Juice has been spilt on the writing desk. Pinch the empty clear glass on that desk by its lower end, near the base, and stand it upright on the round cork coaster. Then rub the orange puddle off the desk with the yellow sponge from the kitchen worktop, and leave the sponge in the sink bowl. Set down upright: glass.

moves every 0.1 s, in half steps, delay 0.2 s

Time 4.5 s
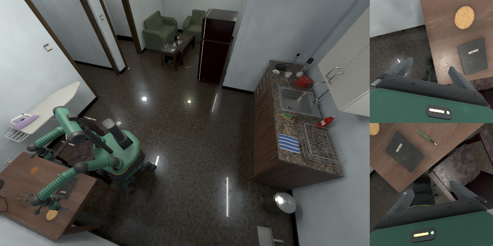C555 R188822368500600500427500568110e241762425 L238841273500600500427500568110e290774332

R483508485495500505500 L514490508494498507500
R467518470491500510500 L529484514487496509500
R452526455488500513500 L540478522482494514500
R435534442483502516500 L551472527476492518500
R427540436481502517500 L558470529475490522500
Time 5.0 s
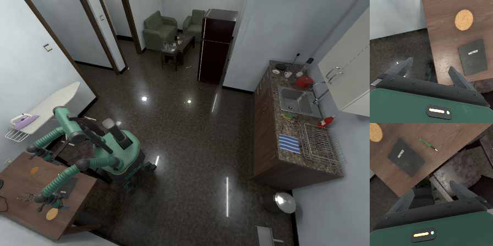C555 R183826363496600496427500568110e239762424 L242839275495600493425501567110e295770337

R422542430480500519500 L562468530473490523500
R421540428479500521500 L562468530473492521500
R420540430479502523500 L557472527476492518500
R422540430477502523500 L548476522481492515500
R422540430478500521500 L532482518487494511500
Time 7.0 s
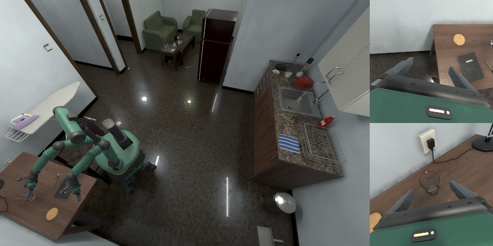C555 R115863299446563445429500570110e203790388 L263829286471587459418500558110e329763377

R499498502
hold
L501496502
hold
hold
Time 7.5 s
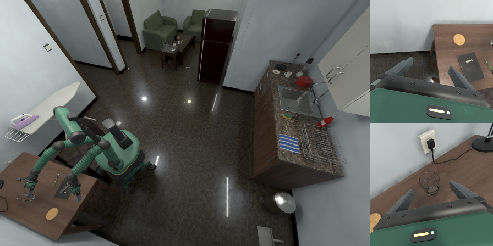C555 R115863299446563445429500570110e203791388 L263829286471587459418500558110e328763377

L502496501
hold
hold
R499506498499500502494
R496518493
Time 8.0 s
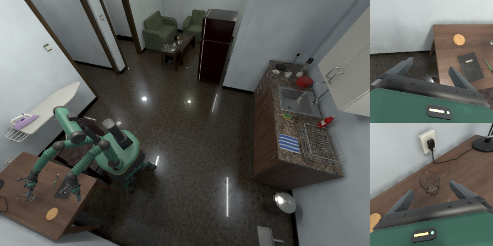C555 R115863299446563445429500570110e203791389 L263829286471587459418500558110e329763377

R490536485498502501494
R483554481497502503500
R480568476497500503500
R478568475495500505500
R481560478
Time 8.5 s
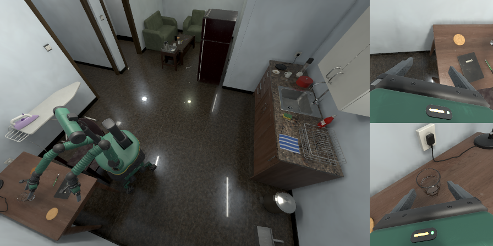C555 R112873296444561444429500571098e201797385 L263829286471587459418500558110e329763377

R486548482497500503500
R488532484
R489524488
R490518491
R491514493
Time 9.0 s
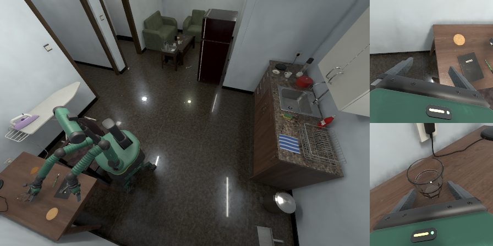C555 R107887290443559443429500571098e196811379 L263829286471587459418500558110e329763377

hold
hold
hold
R502496501500500500494
hold
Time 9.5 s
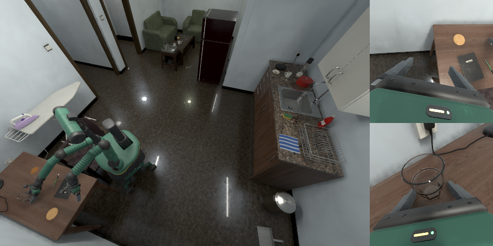C555 R105890289443559443429500571098e195816378 L263829286471587459418500558110e329763377

R502496501500500500494
hold
R501496502500500500494
hold
R501496502500500500494
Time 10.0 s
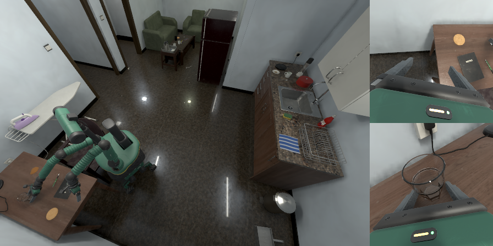C555 R105890288443559443429500571080e195816378 L263829286471587459418500558110e329763377

hold
R502496501499500502494
hold
R500496500500500500494
hold
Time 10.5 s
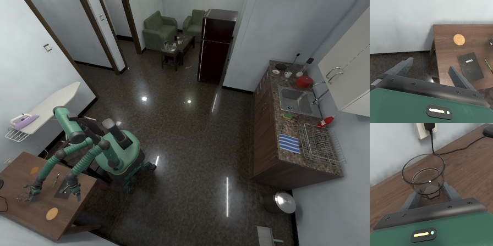C555 R106890288442559443429499571068e195816378 L263829286471587459418500558110e329763377

R501496502498500499494
hold
R501496502500500500500
hold
hold
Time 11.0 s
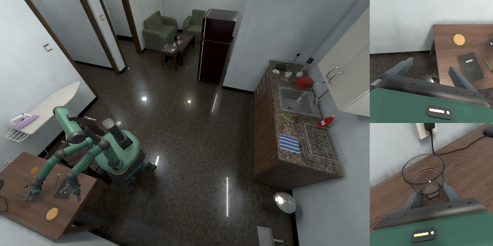C555 R105890288443558443429500571063e195816378 L263829286471587459418500558110e329763377

hold
hold
hold
R501492502
hold
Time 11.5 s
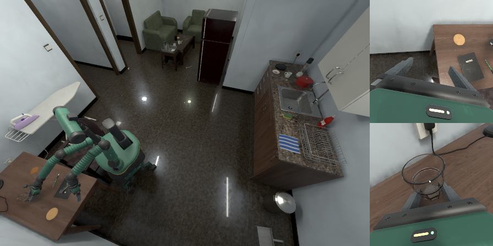C555 R105890288443559443429500571063e195816378 L263829286471587459418500558110e329763377

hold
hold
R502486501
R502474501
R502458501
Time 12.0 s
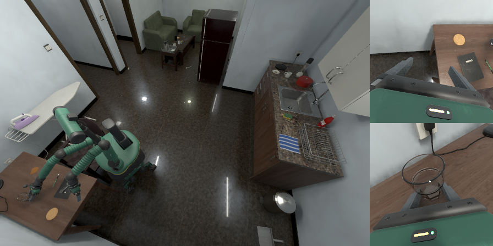C555 R105889289443559443429500571063e195816378 L263829286471587459418500558110e329763377

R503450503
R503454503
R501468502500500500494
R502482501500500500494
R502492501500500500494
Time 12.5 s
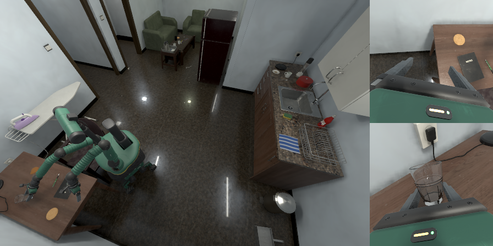C555 R106880289443559443429500571067e196811379 L263829286471587459418500558110e329763377

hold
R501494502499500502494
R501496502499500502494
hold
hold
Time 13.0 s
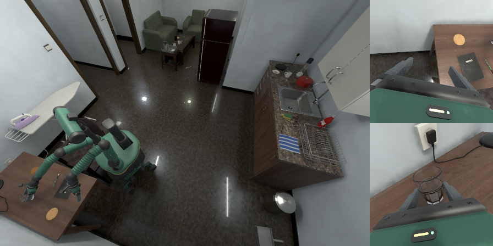C555 R106878289443559443429500571071e197810379 L263829286471587459418500558110e329763377

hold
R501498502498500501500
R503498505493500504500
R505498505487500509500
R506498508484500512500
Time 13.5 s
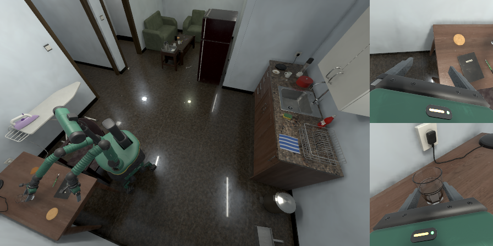C555 R106879289442557442429500571071e197810379 L263829286471587459418500558110e329763377

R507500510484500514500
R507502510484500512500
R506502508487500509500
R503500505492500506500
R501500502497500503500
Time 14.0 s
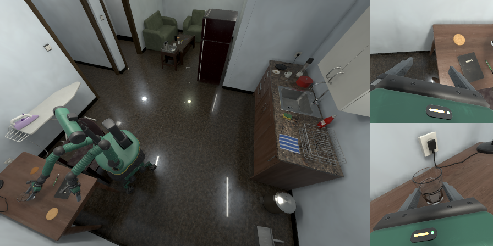C555 R107879291436541434429503571071e195807382 L263829286471587459418500558110e329763377

hold
hold
R500500500500500500527
hold
R500496500
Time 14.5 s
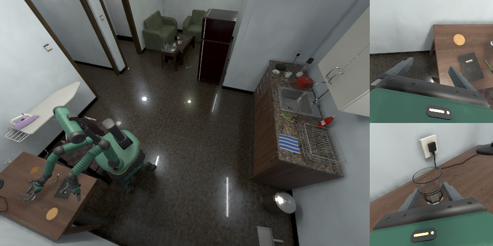C555 R108879291435537433429503570072e194807383 L263829286471587459418500558110e329763377

hold
hold
hold
hold
hold
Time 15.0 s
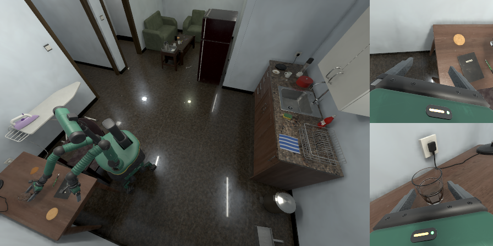C555 R108880291435537433429503570098e194808383 L263829286471587459418500558110e329763377

R501500502503500497500
R500506500508500494500
R500514500515500490500
R502522501521500485500
R502524501519500485500
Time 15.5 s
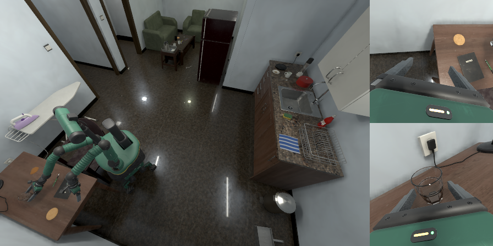C555 R107881291437542435429502570098e194808383 L263829286471587459418500558110e329763377

R500526500516500488500
R500524500511500491500
R500520500506500493500
R501510502
R501502502
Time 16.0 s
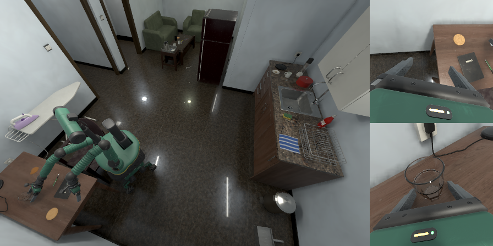C555 R107888290442558442429500570098e195812379 L263829286471587459418500558110e329763377

hold
R499496502500500500493
hold
R501496502500500500493
hold
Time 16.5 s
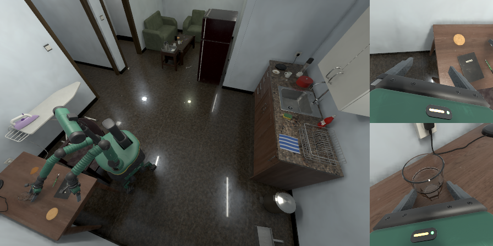C555 R107890290443558442429500570091e195813379 L263829286471587459418500558110e329763377

R502496501500500500493
hold
R502498501500500500493
hold
R501496502500500500493
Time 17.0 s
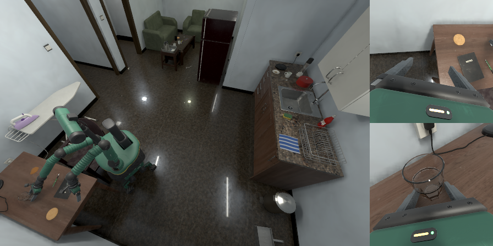C555 R107890290443559442429500570072e195813379 L263829286471587459418500558110e329763377

hold
R501496502500500500493
hold
hold
hold
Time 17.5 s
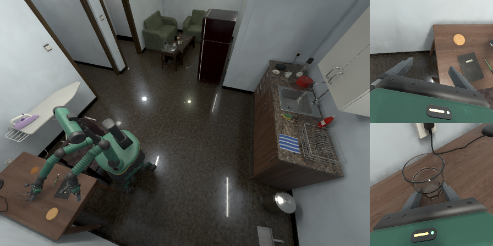C555 R107890291443559442429500570063e195813379 L263829286471587459418500558110e329763377

R502488501500500500493
R500476500500500500504
R500456500
R501446502
R503452503
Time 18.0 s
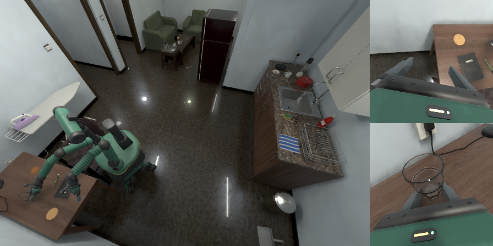C555 R107887290443559443429500570062e195812379 L263829286471587459418500558110e329763377

R502466501
R502482501
hold
R501494502499500502500
hold
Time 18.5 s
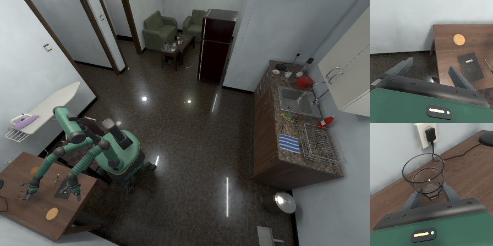C555 R107879290443559443429500571062e197807381 L263829286471587459418500558110e329763377

hold
R502496501
hold
Re495504503
hold
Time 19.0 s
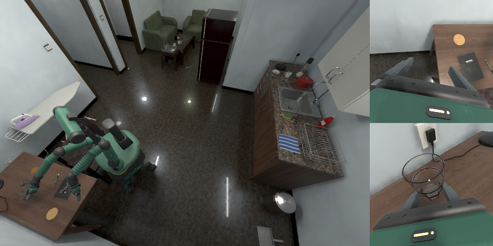C555 R107879290443559443429500570062e197807381 L263829286471587459418500558110e329763377

Re489502509
hold
Re487504511
hold
Re484506512
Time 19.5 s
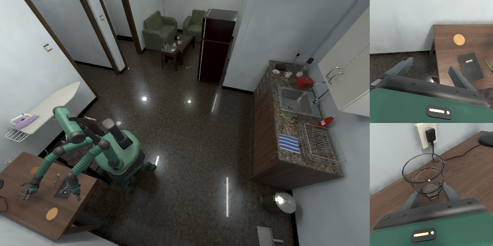C555 R107879290443559443429500570062e195807382 L263829286471587459418500558110e329763377

Re481506515
Re479508517
Re478510519
Re473514521
Re475514524
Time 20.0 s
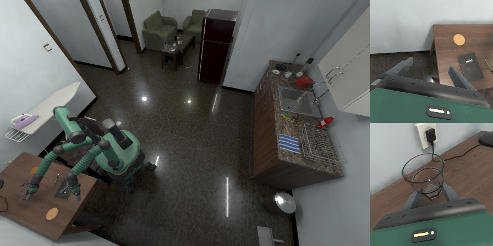C555 R107879290443559443429500571062e192808386 L263829286471587459418500558110e329763377

R509494496
R521496491500496500500e499500502
R543496479500494500500e511490491
R563496470500492500500e524480482
R580494458500490500500e534476474
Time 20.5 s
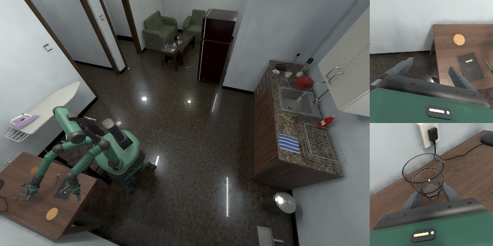C555 R110879289444559442428500570062e188809389 L263829286471587459418500558110e329763377

R592496453500488500500e537478473
R595496452499488502500e537480473
R595496452500488500500
R595496452500488500500
R594496454500486500500
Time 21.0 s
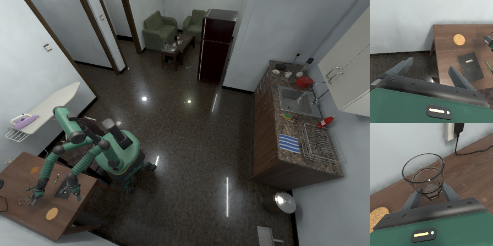C555 R132879277449558436422500562062e197803383 L263829286471587459418500558110e329763377

R594496454500486500500
R595496452500488500500
R595496452500488500500
R595496452500486500500
R587496456498488499500
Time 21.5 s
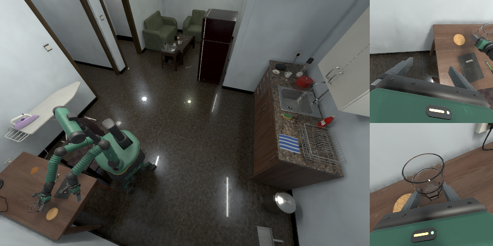C555 R156879264457559431415499553062e204801378 L263829286471587459418500558110e329762377

R577496462498490499500
R558496473500492500500
R538494484500494500500
R519496493
R506496500
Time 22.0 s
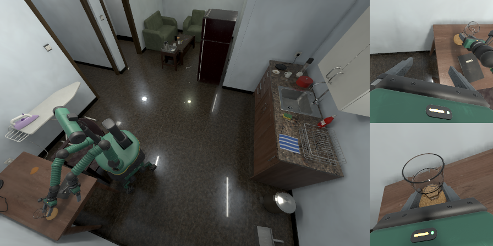C555 R176879254464559428411500545062e211803372 L263829285471587459418500558110e329762377

hold
hold
hold
hold
hold
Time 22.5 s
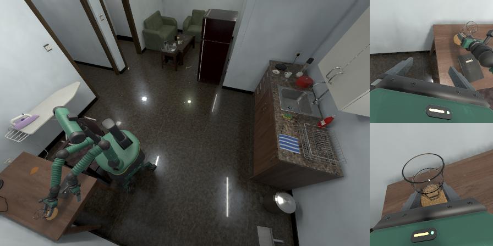C555 R178879253464559427410500544062e212803372 L263829286471587459418500558110e329762377

R499496504
hold
hold
hold
R501504502
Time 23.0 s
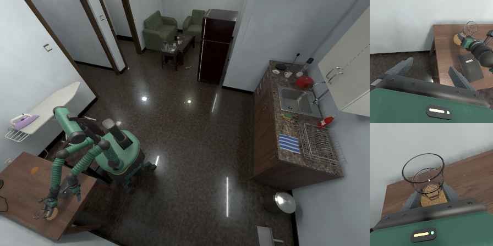C555 R177879253464559427410500544062e212803372 L263829286471587459418500558110e329762377

R501514502
R499524502
R499528502
R500524500
R499514502
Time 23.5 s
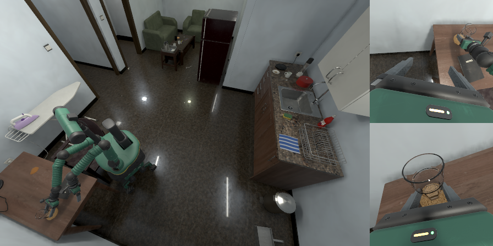C555 R177884253464559427410500544062e212805371 L263829286471587459418500558110e329762377

R501506502
R501506504
hold
hold
R499500502500500500519
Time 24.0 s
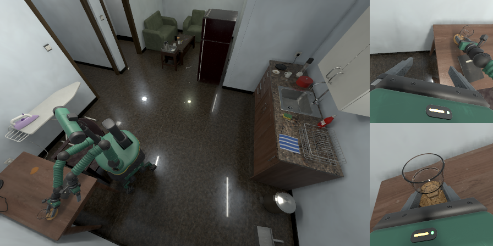C555 R177888253464559427410500544062e211808370 L263829286471587459418500558110e329762377

hold
R499498502
hold
R501494504
R505490512
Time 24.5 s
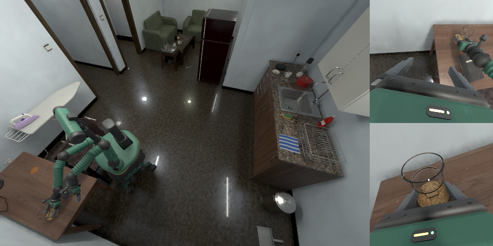C555 R177889253465559427410500544081e210808370 L263829286471587459418500558110e329762377

R510482524
R520470541
R528458556
R528450568
R527450574502502501500
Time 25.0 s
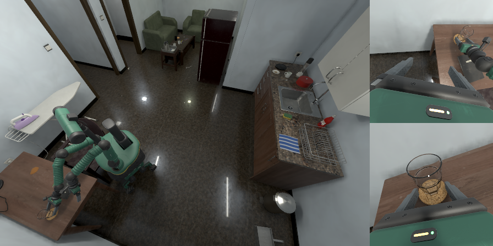C555 R180884259464558427410500544081e210803373 L263829285471587459418500558110e329762377

R516450583502506499500
R502452590503510497500
R480454598504514495500
R469458603506518493500
R462460606506520493500
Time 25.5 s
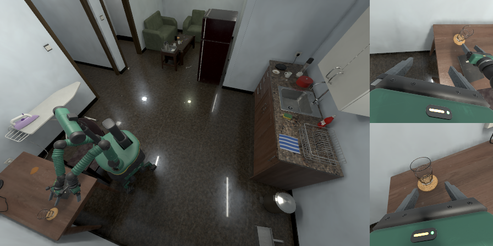C555 R184872280461559429412500548081e211785388 L263829286471587459418500558110e328762377

R462458606506520493500
R462458606506520493500
R462458606506520493500
R462460606506520493500
R462460606506520493500
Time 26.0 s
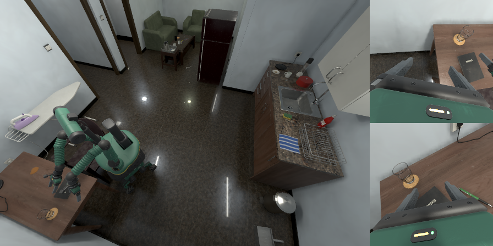C555 R174861307454565439422503563081e220770406 L263829286471587459418500558110e328762377

R462458606506520493500
R462458606506520493500
R462460604506520493500
R462458604506520493500
R464458604506518493500
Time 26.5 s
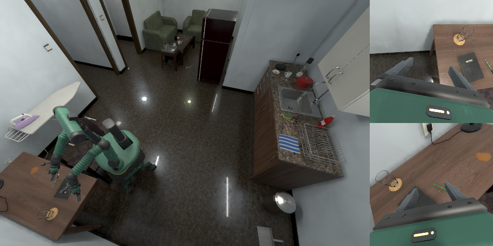C555 R163851334448570452435503576081e235762422 L263829286471587459418500558110e328762377

R465456602506518493500
R465454602506518493500
R464454604506520493500
R466456607504520493500
R464456606504520493500
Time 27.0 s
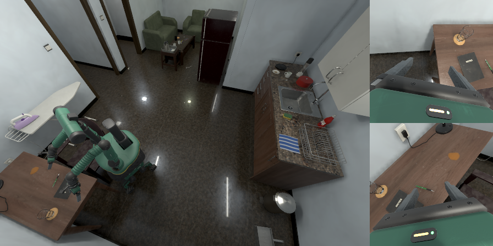C555 R154840361445576464448503586081e249761429 L263829286471587459418500558110e328762376

R464454606506520493500
R464456604506520493500
R466460596505518495500
R472464584505516497500
R481474561505512497500
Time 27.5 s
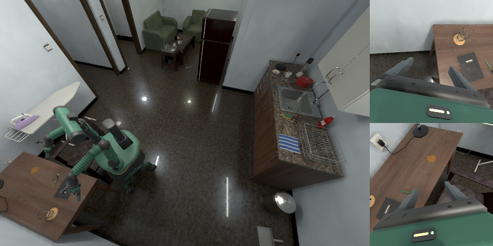C555 R144830388445580477464502593081e253761432 L263829286471587459418500558110e328762376

R488484536502508499500
R495490517
hold
R501496502
hold
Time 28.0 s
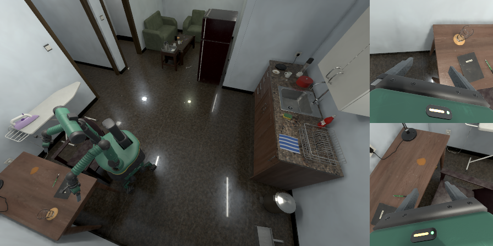C555 R140825399445582483471500596081e252761432 L263829286471587459418500558110e328762376

hold
hold
R502498499
hold
R502498499
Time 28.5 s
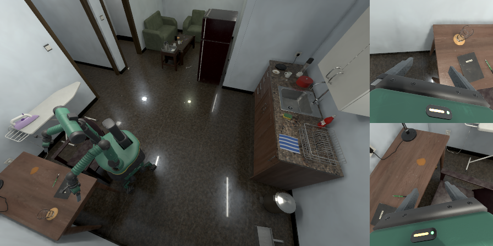C555 R140825399445582483471500596081e252761432 L263829286471587459418500558110e328762376

hold
hold
hold
B499501500
B498503502
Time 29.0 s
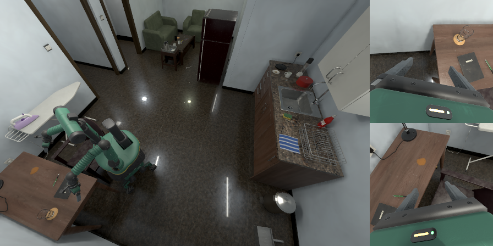C555 R140826399445582483471500596081e252761432 L263829286471587459418500558110e328762376

B495505503
B493507505
R504494499500500500500 B490510507
R504494499 B488512508
B485514509
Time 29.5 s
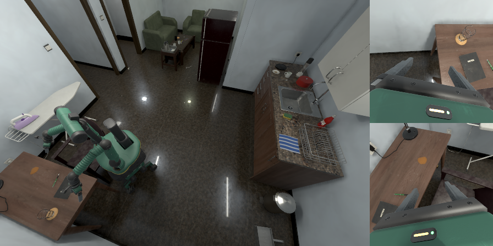C555 R143826397445582482470500595081e255761432 L268829286472587459418500557110e331762377

B482517511
B480520513
B478521515
B476523516
B473526517
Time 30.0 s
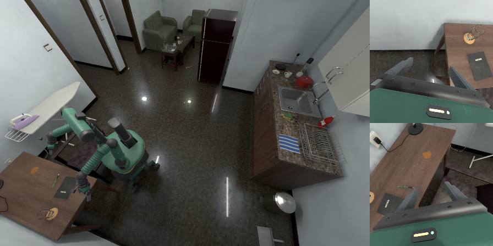C555 R157826392446582480466500594081e266761431 L286828286474587458415500553110e345762379

B471528519
B469530520
B467532521
B464534523
B462535524
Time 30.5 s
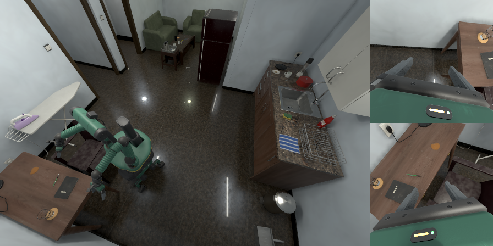C555 R181826384447582476459500591081e286761431 L317829287477587456412500547110e368762384

B461537525
B459538527
B457540528
B456542528
B455543529
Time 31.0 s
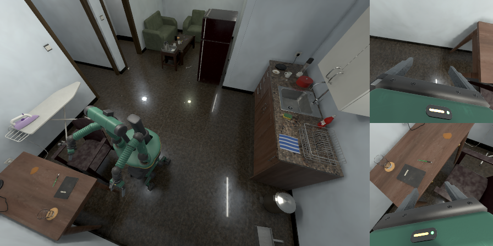C555 R213826375450582472451500587081e313761433 L358829293481587454408500538110e399762394

B453544530
B451545531
B450547532
B449548533
B449548533
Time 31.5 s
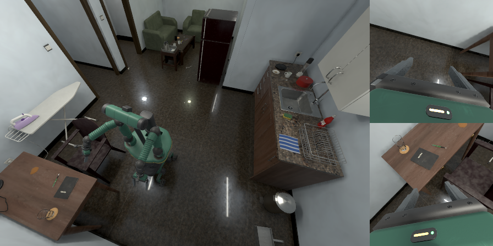C555 R253826370454582466441500581081e345761438 L407829304486587452404500527110e435762410

B448549534
B447550534
B446550534
B445550535
B445551535
